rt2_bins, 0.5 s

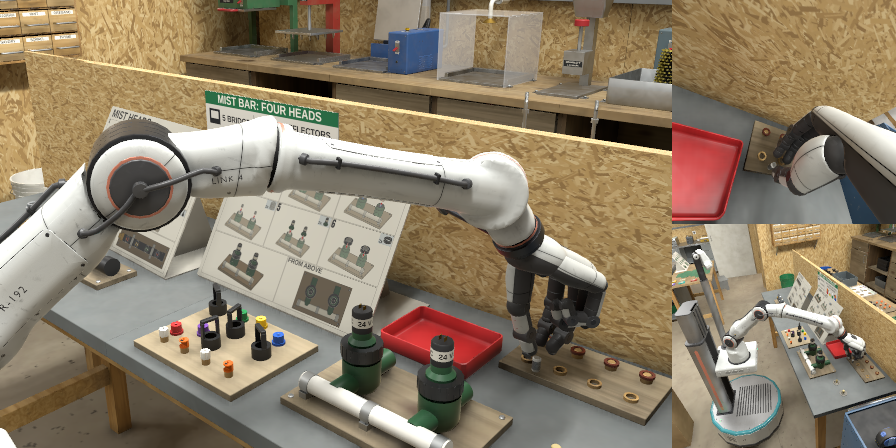R 815 -272 65, 0 0 -100, 99 -17 0, 13, tips 21 49 176, 34 84 178, 9 83 178, -14 57 94, -30 56 84. Base. Camera 16 -784 581, 59 73 -35, 77 -63 0

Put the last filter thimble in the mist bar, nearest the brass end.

0 128 130 112 128 128 128 231 128 128 128 128 128 128 128 128 128 128 128 128 128 128 128 128 128 128
